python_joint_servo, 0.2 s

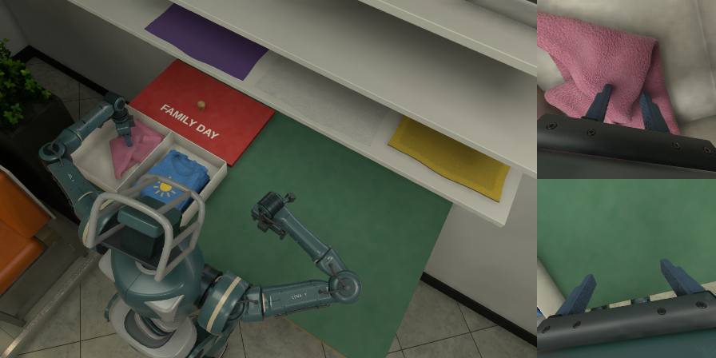R joints 104 53 -84 130 -77 95 -98, 343 -173 179, 9 3 -100, -8 -100 -3, 101. L joints 73 78 -79 76 93 -89 -44, 414 541 32, -8 -9 -99, 65 75 -12, 45. Torso joints 315. Base. Camera -132 -388 1420, 44 22 -87, 53 -85 5
right.servo_j([1.816, 0.927, -1.468, 2.268, -1.350, 1.657, -1.702])
right.gripper.move(0.101)
left.servo_j([1.281, 1.356, -1.374, 1.323, 1.615, -1.555, -0.761])
left.gripper.move(0.045)
torso.move(0.315)
base.move(0.000, 0.000, 0.000)

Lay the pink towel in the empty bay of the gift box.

pass
